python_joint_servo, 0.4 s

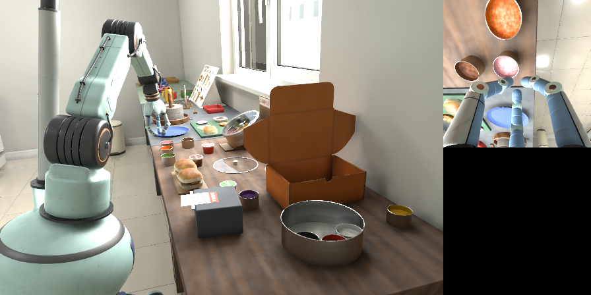R joints -57 40 74 -15 53 -64, 340 529 78, 12 9 -99, -63 78 0, 16, tips 0 -16 146, 14 8 146, -14 8 147. Torso joints 167. Base. Camera -127 -826 444, 47 83 -30, 86 -51 -5
arm.servo_j([-1.000, 0.695, 1.291, -0.263, 0.920, -1.122])
arm.gripper.move(0.016)
arm.move_thumb(0.000, -0.016, 0.146)
arm.move_index(0.014, 0.008, 0.146)
arm.move_middle(-0.014, 0.008, 0.147)
torso.move(0.167)
base.move(0.000, 0.000, 0.000)

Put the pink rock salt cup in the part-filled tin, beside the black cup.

arm.servo_j([-0.996, 0.707, 1.305, -0.268, 0.890, -1.119])
arm.gripper.move(0.017)
arm.move_thumb(0.000, -0.016, 0.147)
